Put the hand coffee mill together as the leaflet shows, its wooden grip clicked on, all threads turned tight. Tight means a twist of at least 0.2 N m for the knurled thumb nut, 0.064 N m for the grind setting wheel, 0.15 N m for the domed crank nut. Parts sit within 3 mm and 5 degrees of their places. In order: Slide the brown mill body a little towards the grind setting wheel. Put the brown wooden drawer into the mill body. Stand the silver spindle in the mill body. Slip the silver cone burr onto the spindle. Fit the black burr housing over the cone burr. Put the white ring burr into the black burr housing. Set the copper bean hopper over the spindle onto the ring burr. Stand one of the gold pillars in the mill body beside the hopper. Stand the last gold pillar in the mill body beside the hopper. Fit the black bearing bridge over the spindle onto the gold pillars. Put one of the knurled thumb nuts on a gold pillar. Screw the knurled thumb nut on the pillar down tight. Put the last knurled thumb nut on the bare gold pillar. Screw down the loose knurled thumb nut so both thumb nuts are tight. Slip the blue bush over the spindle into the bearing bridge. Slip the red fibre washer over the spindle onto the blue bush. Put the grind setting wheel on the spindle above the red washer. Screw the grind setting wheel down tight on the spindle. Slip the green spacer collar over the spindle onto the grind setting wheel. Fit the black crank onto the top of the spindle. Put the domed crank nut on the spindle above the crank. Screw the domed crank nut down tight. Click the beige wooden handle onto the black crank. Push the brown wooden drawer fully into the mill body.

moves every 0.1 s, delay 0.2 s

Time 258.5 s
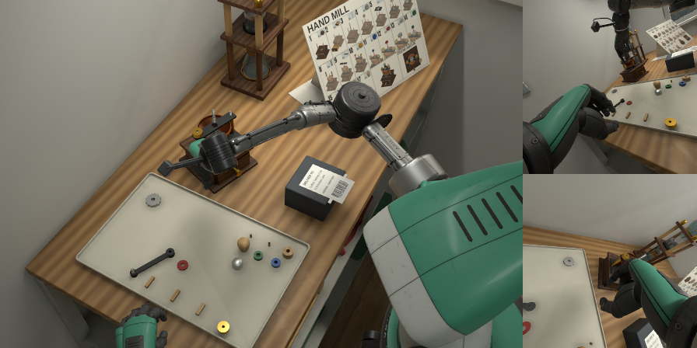C551 R465749442500600501460499591023t515520624i516572625m506544574r490540565l479539559e545713466 L447759364514584553521550416016t515468624i521438625m504438625r487437622l472435609e501755263

R510520444500481500500e489506493
R509520444500482500500e486505490
R509519444499482500500e485503488
R510519444499482499500e483504486
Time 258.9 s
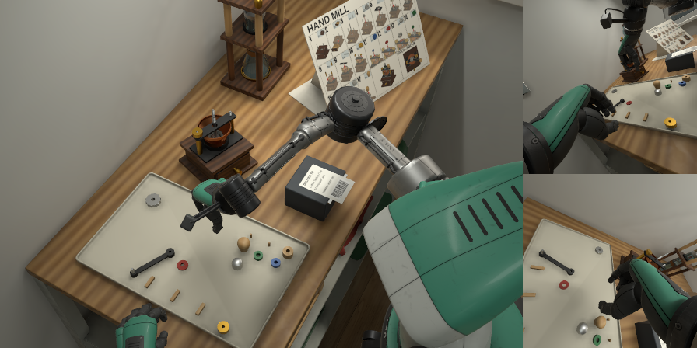C551 R469758416500600501435499576026t515519624i515575625m506544574r490540566l479539560e540714463 L447759364514584553521550416016t515468624i521438625m504438625r487437622l472435609e501755263

R510518445500481500500e483504485
R510519445500481500500e481504481
R510519445500482500500
R510519447499483500500
